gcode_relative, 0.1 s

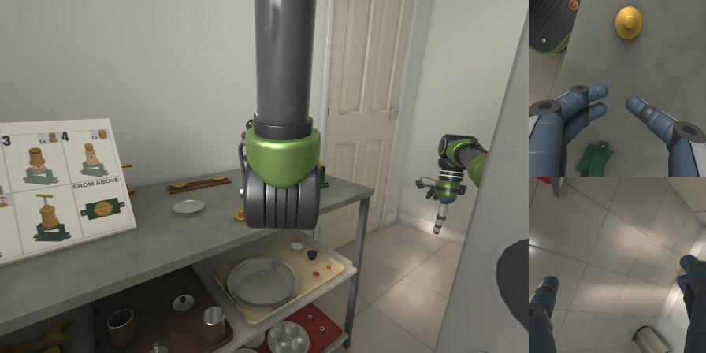R 444 -428 724, 39 -22 -89, 74 -51 45, 126, tips 0 -75 146, 12 74 147, -12 74 147. L 475 169 891, 0 -1 -100, 72 70 0, 19, tips 0 18 144, 12 -19 146, -12 -19 146. Base. Camera -187 296 1093, 93 -19 -30, -20 -98 0

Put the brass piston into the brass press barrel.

T2 G91 G1 X-10.6 Y15.6 Z-7.9 A0.0 B0.1 C2.5 S23.4
T2 M100 (middle) 0.0 -1.6 1.2
